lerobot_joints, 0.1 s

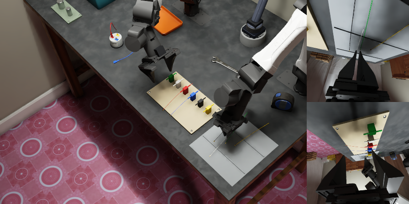R joints 26 29 76 57 58 -58, 440 -47 895, 0 59 -81, -100 1 0, 75. L joints 8 5 124 21 98 14, 416 262 831, 51 7 -85, -14 99 0, 8. Camera 947 675 1933, -32 -50 -81, -77 63 -9
{"right_j1.pos": 26.3, "right_j2.pos": 29.2, "right_j3.pos": 75.9, "right_j4.pos": 56.9, "right_j5.pos": 58.3, "right_j6.pos": -57.9, "right_grip.pos": 100, "left_j1.pos": 8.3, "left_j2.pos": 4.7, "left_j3.pos": 123.6, "left_j4.pos": 21.4, "left_j5.pos": 98.2, "left_j6.pos": 14.3, "left_grip.pos": 11}

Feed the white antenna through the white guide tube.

{"right_j1.pos": 26.3, "right_j2.pos": 29.2, "right_j3.pos": 75.9, "right_j4.pos": 56.9, "right_j5.pos": 58.3, "right_j6.pos": -57.9, "right_grip.pos": 100, "left_j1.pos": 8.6, "left_j2.pos": 6.4, "left_j3.pos": 123.1, "left_j4.pos": 20.6, "left_j5.pos": 98.8, "left_j6.pos": 14.4, "left_grip.pos": 11}
